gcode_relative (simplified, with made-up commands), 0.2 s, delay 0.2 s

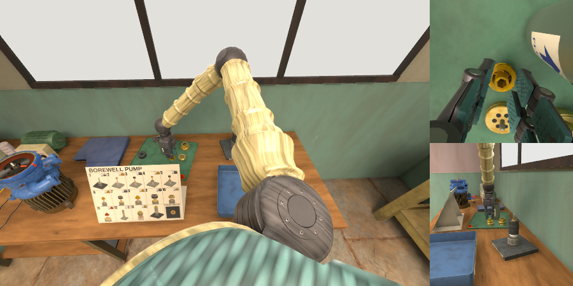R 719 -479 46, -1 0 -100, 32 -95 0, 28. Base. Head -55 45. Camera 97 -67 848, 40 -58 -71, -82 -57 0

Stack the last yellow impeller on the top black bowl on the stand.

G91 G1 X0.0 Y0.0 Z-1.0 A0.0 B0.0 C0.0 S27.3
